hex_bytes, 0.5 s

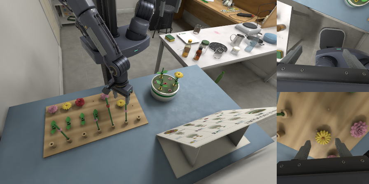R -57 575 429, 0 100 0, -84 0 54, 65. L 192 281 840, 0 100 0, -81 0 -59, 110. Camera 632, 4 76 64, 100 -6 0

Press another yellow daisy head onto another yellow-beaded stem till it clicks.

81D7FF9727F77FA75EC4A800800800800800800000
